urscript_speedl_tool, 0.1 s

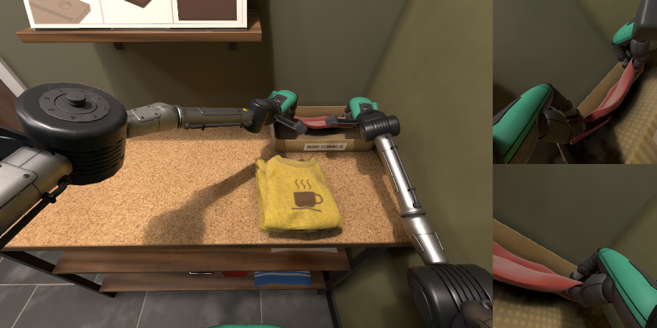R 335 399 569, 12 84 53, 18 -54 82, 0, tips 15 37 125, 21 52 126, 4 52 126, -13 47 121, -28 49 110. L 141 378 559, 30 83 47, -46 55 -70, 0, tips 18 -37 125, 21 -51 126, 8 -48 126, -13 -47 122, -27 -49 109. Base. Head 0 38. Camera 1257, 0 74 68, 100 0 0

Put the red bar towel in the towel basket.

speedl(in_tool([-0.009, -0.048, 0.015, 0.27, 0.04, 0.03]), a=5) # right
rq_move(255) # right
set_thumb([0.000, 0.000, 0.000]) # right
set_index([0.000, 0.000, 0.000]) # right
set_middle([0.000, 0.000, 0.000]) # right
set_ring([0.000, 0.000, 0.000]) # right
set_little([0.000, 0.000, 0.000]) # right
speedl(in_tool([0.015, 0.045, 0.032, -0.27, 0.02, 0.00]), a=5) # left
rq_move(255) # left
set_thumb([0.000, 0.000, 0.000]) # left
set_index([0.000, 0.000, 0.000]) # left
set_middle([0.000, 0.000, 0.000]) # left
set_ring([0.000, 0.000, 0.000]) # left
set_little([0.000, 0.000, 0.000]) # left
set_base([0.000, 0.000, 0.00])
set_head([0.00, 0.00])
